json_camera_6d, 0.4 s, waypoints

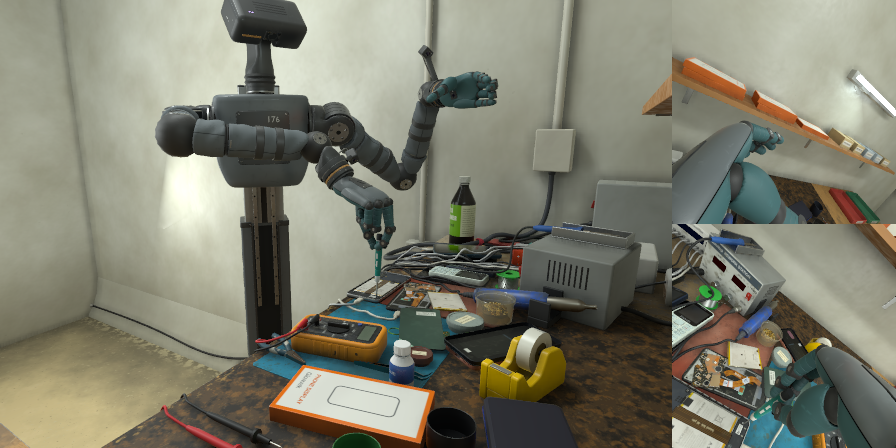R 80 36 841, 12 98 16, 83 -1 -56, 0, tips 14 39 124, 25 55 126, 6 53 125, -10 43 56, -22 42 51. L 249 -271 885, -39 43 -81, -86 13 49, 96, tips 15 12 123, 21 -106 124, 4 -106 125, -13 -107 122, -28 -104 102. Camera 342, -1 -98 -22
{"right": {"position": [0.080, 0.036, 0.841], "rotation": [0.551, -0.201, 0.810, 0.825, -0.013, -0.565], "gripper": 0.000, "thumb": [0.014, 0.039, 0.124], "index": [0.025, 0.055, 0.126], "middle": [0.006, 0.053, 0.125], "ring": [-0.010, 0.043, 0.056], "little": [-0.022, 0.042, 0.051]}, "left": {"position": [0.249, -0.271, 0.885], "rotation": [-0.320, -0.891, -0.324, -0.864, 0.134, 0.485], "gripper": 0.096, "thumb": [0.015, 0.012, 0.123], "index": [0.021, -0.106, 0.124], "middle": [0.004, -0.106, 0.125], "ring": [-0.013, -0.107, 0.122], "little": [-0.028, -0.104, 0.102]}}

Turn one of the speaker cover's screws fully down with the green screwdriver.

{"right": {"position": [0.081, 0.038, 0.841], "rotation": [0.888, -0.122, 0.444, 0.453, 0.060, -0.889], "gripper": 0.000, "thumb": [0.016, 0.053, 0.119], "index": [0.022, 0.047, 0.123], "middle": [0.005, 0.048, 0.122], "ring": [-0.010, 0.043, 0.056], "little": [-0.022, 0.042, 0.051]}, "left": {"position": [0.249, -0.271, 0.885], "rotation": [-0.320, -0.891, -0.323, -0.864, 0.135, 0.485], "gripper": 0.096, "thumb": [0.015, 0.012, 0.123], "index": [0.021, -0.106, 0.124], "middle": [0.004, -0.106, 0.125], "ring": [-0.013, -0.107, 0.122], "little": [-0.028, -0.104, 0.102]}}
